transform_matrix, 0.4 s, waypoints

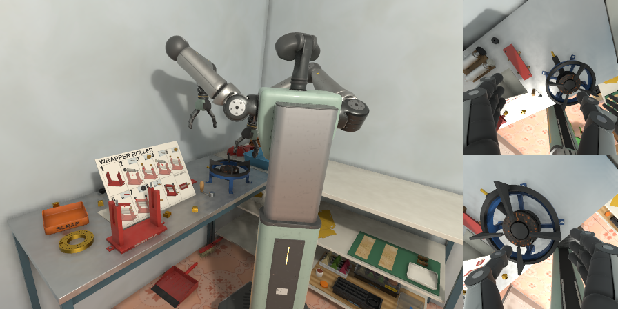R 397 179 192, -2 17 -98, 14 -98 -17, 95, tips 0 -58 145, 23 55 147, 0 55 147, -23 55 147. L 420 429 329, -1 0 -100, 32 -95 0, 122, tips 0 71 145, 23 -69 147, 0 -69 147, -23 -69 147. Base. Camera -991 229 655, 94 2 -33, 4 -100 6
right matrix: 0.990 0.137 -0.024 0.397 0.139 -0.975 0.171 0.179 0.000 -0.173 -0.985 0.192; gripper: 0.095; thumb: 0.000 -0.058 0.145; index: 0.023 0.055 0.147; middle: 0.000 0.055 0.147; ring: -0.023 0.055 0.147
left matrix: 0.948 0.317 -0.005 0.420 0.317 -0.948 -0.001 0.429 -0.005 -0.001 -1.000 0.329; gripper: 0.122; thumb: 0.000 0.071 0.145; index: 0.023 -0.069 0.147; middle: 0.000 -0.069 0.147; ring: -0.023 -0.069 0.147
base: 0.000 0.000 0.000

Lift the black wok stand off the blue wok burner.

right matrix: 0.990 0.137 -0.021 0.393 0.138 -0.976 0.170 0.181 0.003 -0.171 -0.985 0.107; gripper: 0.096; index: 0.023 0.056 0.147; middle: 0.000 0.056 0.147; ring: -0.023 0.056 0.147
left matrix: 0.948 0.317 -0.005 0.419 0.317 -0.948 -0.002 0.430 -0.005 0.000 -1.000 0.328
